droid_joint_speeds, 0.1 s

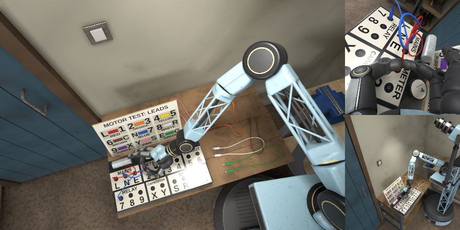R joints -16 70 43 114 -44 -18 35, 340 661 98, -21 79 -58, 83 46 32, 0, tips 0 -12 159, 30 94 176, 0 9 160, -30 94 176. Torso joints 523. Camera 108 483 1172, 42 0 -91, -14 -99 -6

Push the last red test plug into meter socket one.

[-0.03, 0.00, -0.03, 0.02, 0.03, -0.04, -0.02, 1.00, 0.000, 0.000, 0.000, 0.000, 0.000, 0.000, 0.000, 0.000, 0.000, 0.000, 0.000, 0.000, -0.002]
